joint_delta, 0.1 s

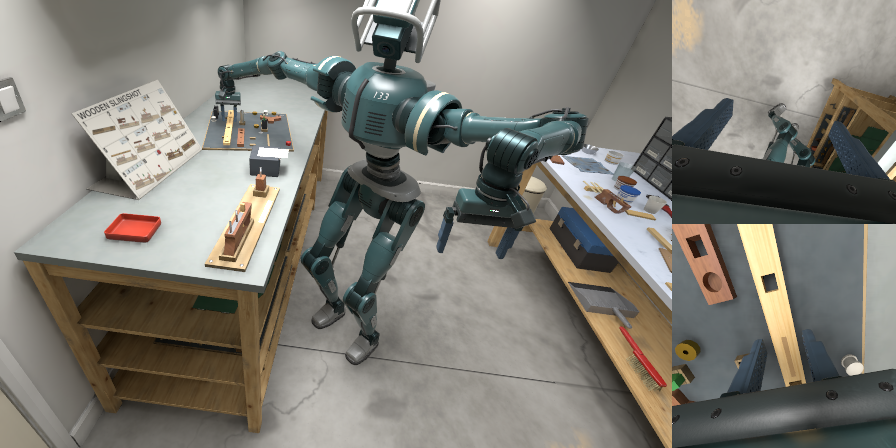R joints 91 94 -129 32 -56 71 -126, 140 -811 47, 2 1 -100, 85 -53 1, 42. L joints 9 107 -4 93 -73 95 -133, 352 535 268, -1 0 -100, 71 -71 -1, 110. Torso joints 429. Base. Camera 950 720 690, -59 -55 -58, -73 68 10

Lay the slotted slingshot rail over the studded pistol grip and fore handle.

R471474426482607471477500 L501500499500500500500500 B500500500
